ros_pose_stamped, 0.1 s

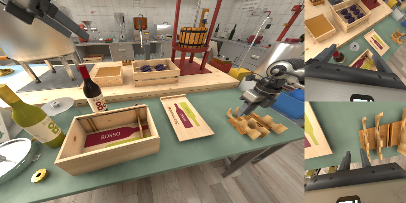R 460 -412 119, 6 2 -100, 23 -97 -1, 28. L 490 243 417, 57 -42 -71, -60 -80 1, 110. Base. Camera 126 1 451, 78 1 -63, 1 -100 0
right_pose: {position: {x: 0.4600, y: -0.4118, z: 0.1187}, orientation: {x: -0.993, y: -0.113, z: -0.030, w: 0.008}}
right_gripper: {position: 0.0278}
left_pose: {position: {x: 0.4899, y: 0.2428, z: 0.4174}, orientation: {x: 0.878, y: -0.289, z: 0.362, w: 0.122}}
left_gripper: {position: 0.1100}
base: {forward: 0.0000, left: 0.0000, turn_left: 0.000}

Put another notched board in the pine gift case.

right_pose: {position: {x: 0.4660, y: -0.4711, z: 0.1114}, orientation: {x: -0.993, y: -0.109, z: -0.034, w: 0.008}}
left_pose: {position: {x: 0.4904, y: 0.2427, z: 0.4170}, orientation: {x: 0.878, y: -0.289, z: 0.362, w: 0.122}}
